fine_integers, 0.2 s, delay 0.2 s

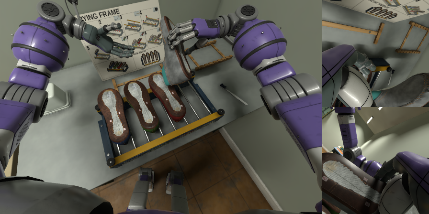R 518 -22 252, -9 73 -68, -41 60 69, 73, tips 15 2 124, 22 89 126, 5 91 125, -12 94 122. L 546 183 259, -8 -99 14, -22 16 96, 92, tips 15 7 124, 21 -100 125, 4 -101 125, -13 -101 121. Base. Head 6 63. Camera 132 6 535, 45 5 -89, 10 -100 0
51831,-2234,25166,-6470,27285,12111,7256,1493,237,12445,2150,8883,12560,483,9102,12532,-1210,9434,12165,54569,18259,25932,14085,-2264,1264,9243,1547,695,12380,2068,-10027,12505,428,-10068,12492,-1263,-10061,12144,0,0,0,997,10990

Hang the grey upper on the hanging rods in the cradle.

51265,-5425,23496,-7839,29088,7988,5756,1551,4709,11645,2083,6761,12439,404,7911,12395,-1209,8908,12178,54524,18251,25959,14085,-2270,1267,9252,1552,710,12377,2044,-10100,12504,429,-10049,12493,-1265,-10065,12140,-2,-25,1,997,10980
